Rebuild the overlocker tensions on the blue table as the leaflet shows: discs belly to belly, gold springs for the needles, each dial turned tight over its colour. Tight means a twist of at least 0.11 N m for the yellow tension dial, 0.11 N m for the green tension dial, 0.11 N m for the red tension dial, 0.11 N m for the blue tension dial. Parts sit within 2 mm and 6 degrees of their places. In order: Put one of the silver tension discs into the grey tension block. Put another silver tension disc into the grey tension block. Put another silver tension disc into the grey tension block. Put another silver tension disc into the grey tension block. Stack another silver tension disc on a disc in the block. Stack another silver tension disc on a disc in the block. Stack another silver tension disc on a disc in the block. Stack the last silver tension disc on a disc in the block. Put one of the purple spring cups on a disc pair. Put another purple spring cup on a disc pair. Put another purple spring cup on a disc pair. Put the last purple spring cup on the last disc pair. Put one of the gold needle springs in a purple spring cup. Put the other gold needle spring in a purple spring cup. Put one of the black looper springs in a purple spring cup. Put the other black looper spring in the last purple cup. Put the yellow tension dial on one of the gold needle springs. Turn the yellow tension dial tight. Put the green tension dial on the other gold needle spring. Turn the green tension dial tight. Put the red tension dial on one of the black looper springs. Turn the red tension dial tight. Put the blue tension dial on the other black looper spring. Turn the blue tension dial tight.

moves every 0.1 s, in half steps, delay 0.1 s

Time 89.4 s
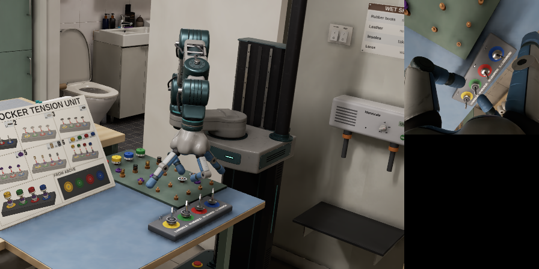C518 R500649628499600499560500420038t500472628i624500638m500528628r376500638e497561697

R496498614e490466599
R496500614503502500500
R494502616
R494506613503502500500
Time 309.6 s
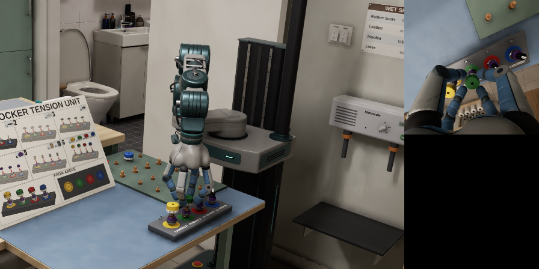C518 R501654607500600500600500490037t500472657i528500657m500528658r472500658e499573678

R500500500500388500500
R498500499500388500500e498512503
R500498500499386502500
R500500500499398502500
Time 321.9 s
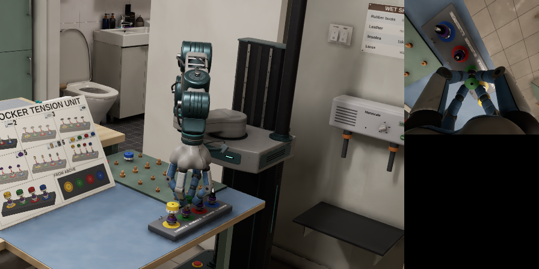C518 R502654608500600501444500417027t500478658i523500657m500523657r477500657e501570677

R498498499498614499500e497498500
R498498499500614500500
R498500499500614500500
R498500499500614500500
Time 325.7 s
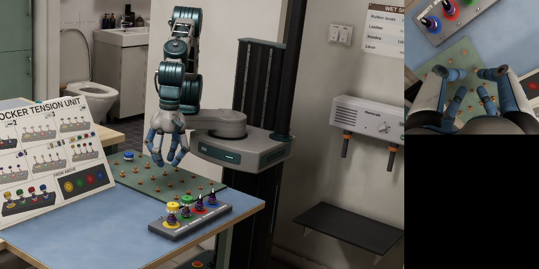C518 R480645658500600499406500535041t500470658i529500657m500530658r470500658e490549722

R428500583500464500500
R420500577500464500500e480500561
R414500572502464501500
R409500566503464500500
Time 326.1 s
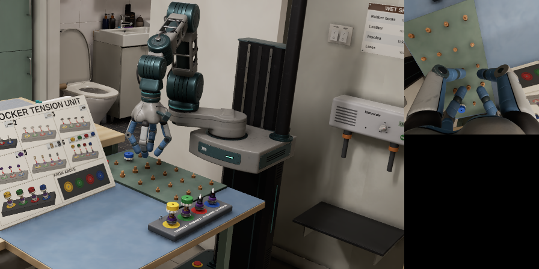C518 R464645674500600500400500509041t500470658i529500657m500530658r470500658e486548735

R405500557500464500500
R404504556500464500500
R405512557502464501500
R414522549502466501500
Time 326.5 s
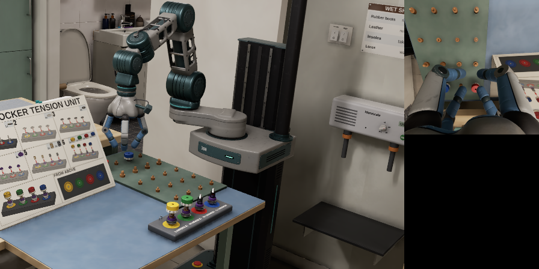C518 R444646686501600500401501483041t500470658i529500657m500530658r470500658e480549739

R428534539502468501500
R446540529499474502500
R469542516499482502500
R487536507499490502500
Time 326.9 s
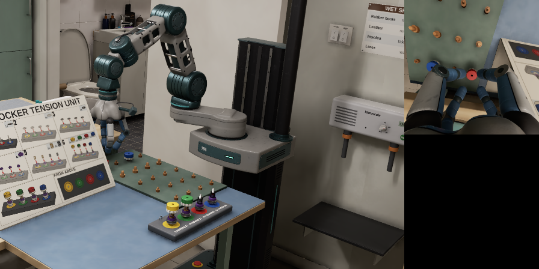C518 R432654693501600500406501465041t500470658i529500657m500530658r470500658e474552739

R496528502
R499518502
R502512501502500501500
hold
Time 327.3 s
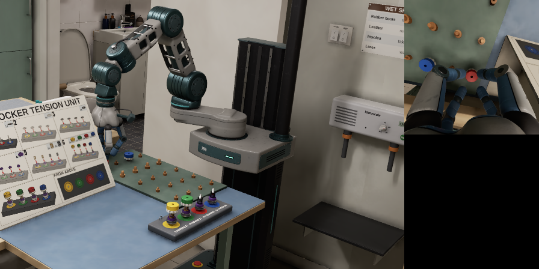C518 R432658693500600500407500463041t500470658i529500657m500530658r470500658e472553737

R501504498
hold
hold
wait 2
R500506500
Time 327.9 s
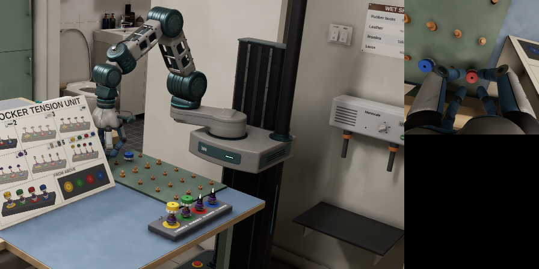C518 R432659693500600500407500463041t500470658i529500657m500530658r470500658e472553737

R500516500
R500524500
R500526500
R501520498
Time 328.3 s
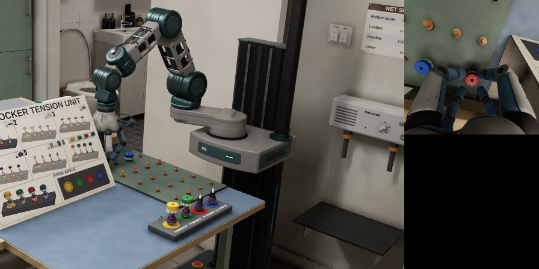C518 R432663693500600500407500463041t500470658i529500657m500530658r470500658e471555735

R501514498
hold
hold
R499500502
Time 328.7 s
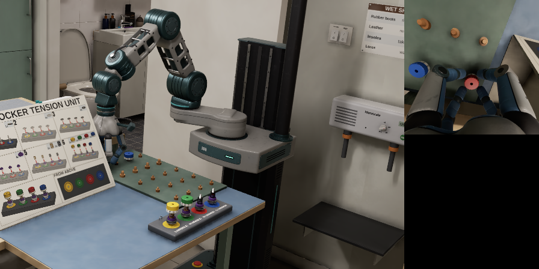C518 R432665693500600500407500463041t500470658i529500657m500530658r470500658e470555734

hold
hold
Rt500505500i496500501m500494500r505500500
hold
Rt500505500i496500500r505500500
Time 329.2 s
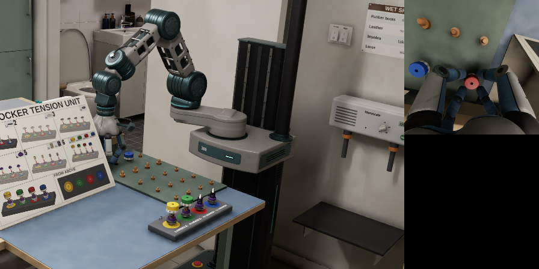C518 R432665693500600500407500463034t500474658i527500658m500526658r473500658e470555734

Rt500505500i495500500m500494500r505500500
Rt500505500i494500500m500494500r505500500
Rt500500499i498500500m500499500r501500500
Rt500503498i495500498m500494497r505500498
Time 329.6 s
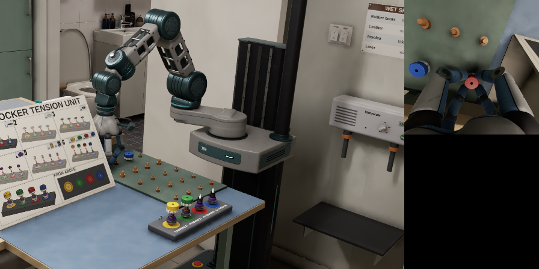C518 R432665693500600500407500463029t500476658i524500659m500524659r476500658e470555734

Rt500506497i492500496m500490495r509500496
R500498500
R500490500m500492496r508500496
R500480500
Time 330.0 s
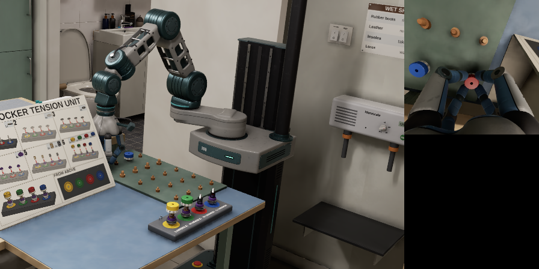C518 R432664693500600500407500463028t500477657i523500658m500523658r477500658e470555735

R500472500t500505498
R501460498
R503446500e517490524
R506436502500498500500
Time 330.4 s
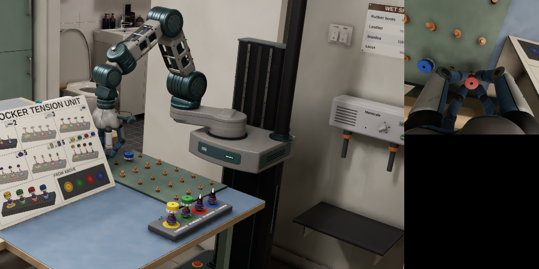C518 R432656692500600500407500463028t500477657i524500658m500523658r477500657e473553738

R513436506500492500500
R523450506500482500500
R535466507501470498500
R542480508501462498500
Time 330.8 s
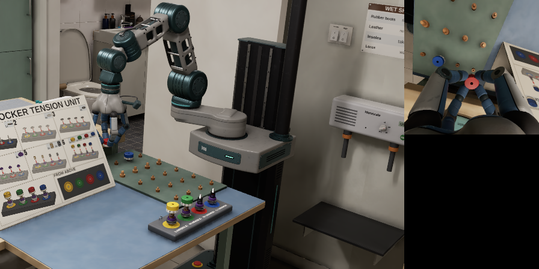C518 R437645694500600500412500452028t500477657i524500658m500523657r477500657e479549744

R547492499501460498500
R550498486500460500500
R547500476500462500500
R544500471501462498500
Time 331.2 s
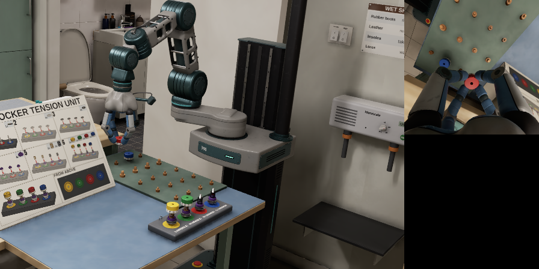C518 R446644692499600500430499429028t500477657i523500658m500523657r477500657e483548746

R542500467500462497500
R540500463498460499500
R537500463500460500500
R537500460500460500500
